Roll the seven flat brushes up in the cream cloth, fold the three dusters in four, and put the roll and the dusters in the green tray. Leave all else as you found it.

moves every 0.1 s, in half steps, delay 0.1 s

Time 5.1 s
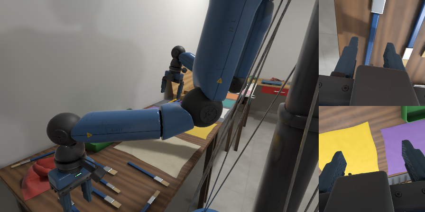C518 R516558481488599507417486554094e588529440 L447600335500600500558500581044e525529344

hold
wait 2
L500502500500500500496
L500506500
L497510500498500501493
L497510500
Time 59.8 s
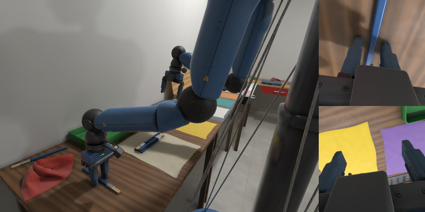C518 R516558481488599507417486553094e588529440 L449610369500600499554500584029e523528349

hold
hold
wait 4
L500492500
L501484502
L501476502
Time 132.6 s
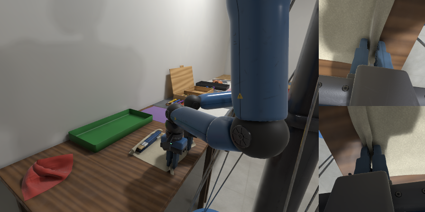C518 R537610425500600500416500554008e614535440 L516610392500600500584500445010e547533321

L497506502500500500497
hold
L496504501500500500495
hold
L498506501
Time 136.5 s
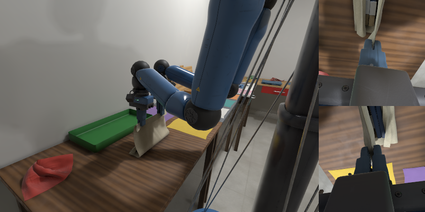C518 R501575449504600498416504554008e576535439 L480576416503600497584496446002e527536357

R467506522496500495500 L467506520498500497500
R468506521496500495500 L470506520498500497500
R469508518498500497500 L472508519496500495500
R470510517498500497500 L472512519496500495500
R472514519496500495500 L473514518496500495500
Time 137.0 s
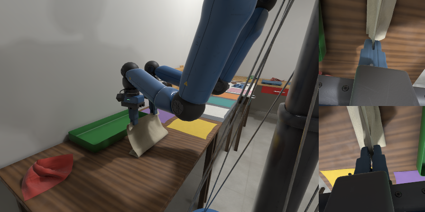C518 R492578454508600495416509554008e565532442 L471578421508600494584490447002e519533365

R472518519497500492500 L473518518498500494500
R473522518498500494500 L473522518498500494500
R475526516496500495500 L475526516496500495500
R476528515496500495500 L476528515496500495500
R478526514496500495500 L480526513496500495500
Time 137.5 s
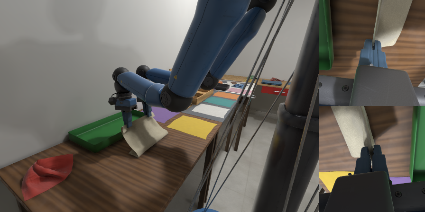C518 R485585459514599492417517553008e555527446 L464585426513599491583484447002e511529373

R481526512496500495500 L484526512496500495500
R483526510498500497500 L487526510496500495500
R487526510498500497500 L488524507
R489526508498500497500 L488524507499500496500
R489526508498500497500 L490524507499500496500
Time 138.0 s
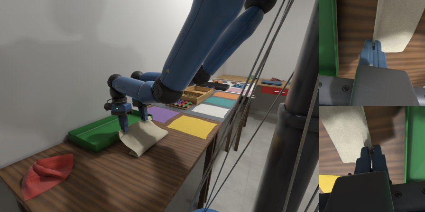C518 R481592462518598488418522553008e546522449 L460592428518598488582479447002e505525378

R491526504498500497500 L494522505498500497500
R494524502 L495522504498500497500
R498524501499500498500 L500522500
R503524500 L503522498499500498500
R502522499 L505524496
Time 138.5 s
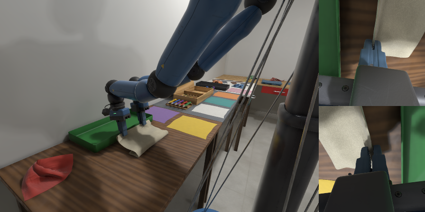C518 R479599463521597487418525552008e540517451 L459599429521597487582475448002e501522381

R503522498502500499500 L505522496
R504520499 L504520499
R503518498499500498500 L504518499499500498500
R502514499 L503512498
R502508499 L503508498
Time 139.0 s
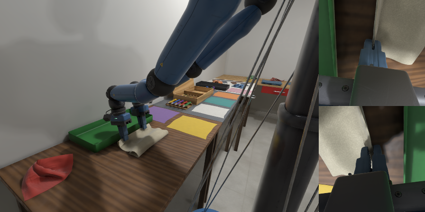C518 R480604462522597487419526552008e538515451 L460604428521597486581474448002e501521382

hold
hold
hold
L500500500
hold
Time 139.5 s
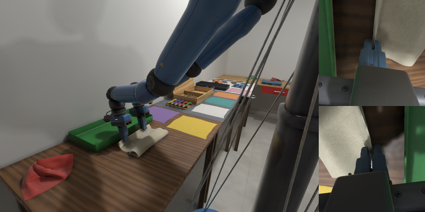C518 R480605462522597487419526552008e537515451 L461605428521597486582474448002e501521383

R498500501 L498500501
R497500502 L498500501
R494498505 L497500502
R494498505498500501500 L494500502
R494498505 L494500502
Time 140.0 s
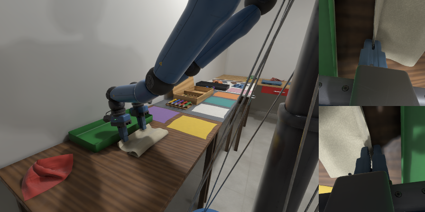C518 R479605463522597486419526552008e536513452 L460605429521597486581474448002e500520383

R495498504500500500504 L495500504499500498510
R497496502 L495498504500500500507
R498496501500500500508 L497496502500500500514
R500496500 L498494501
R500494500500500500508 L498494501500500500522
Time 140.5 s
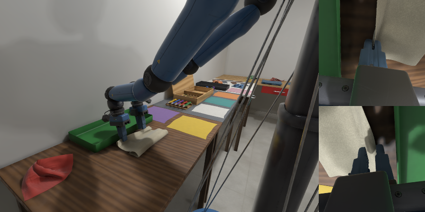C518 R478604464522597486419526552016e534512453 L459604430522596485581474448009e498518385

L498494501
R500496500
hold
hold
hold
R500494500500500500503 L500494500
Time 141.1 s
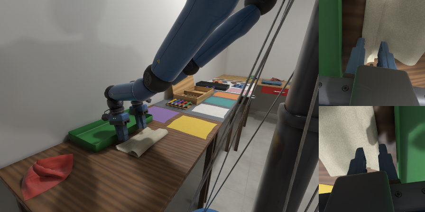C518 R478604464522597486419526552024e535512453 L458604430522597486581474448024e498518385

R500488500501500502506 L500488500501500502505
R500482500 L500482500
R502478499501500502509 L502478499501500502508
R500474500501500502500 L500474500
R500474500501500502500 L500472500501500502507
